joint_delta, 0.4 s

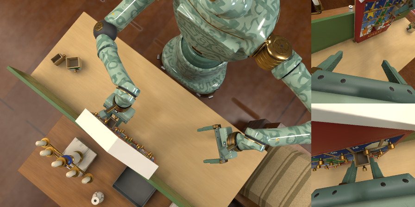R joints 87 17 -61 89 86 -121 99, 640 -78 220, 54 0 -84, -1 -100 0, 35. L joints 115 81 -96 126 108 -58 21, 500 262 250, 53 -47 -71, -66 -75 0, 110. Torso joints 254. Base. Camera 569 84 1335, -8 -6 -100, -62 79 0

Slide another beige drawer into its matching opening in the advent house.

R503489505467482520469510 L500500500500501500499500 B500500500
